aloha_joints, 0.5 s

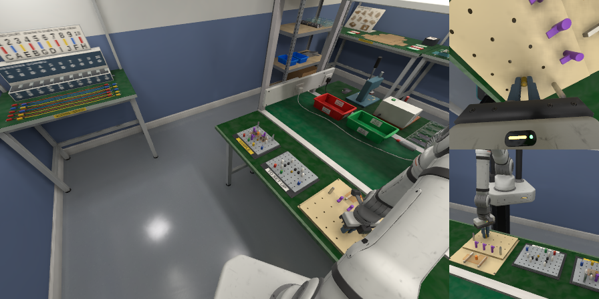R joints 30 42 124 0 14 -49, 425 -211 784, -1 0 -100, 33 -94 -1, 13. Torso joints 518. Base. Camera 0 175 1551, 66 22 -72, 31 -95 0
[0.523, 0.742, 2.158, -0.001, 0.250, -0.856, 0.12, 0.518, 0.000, 0.000, 0.000]

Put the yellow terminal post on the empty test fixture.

[0.522, 0.709, 2.165, -0.003, 0.275, -0.853, 0.06, 0.518, 0.000, 0.000, 0.000]
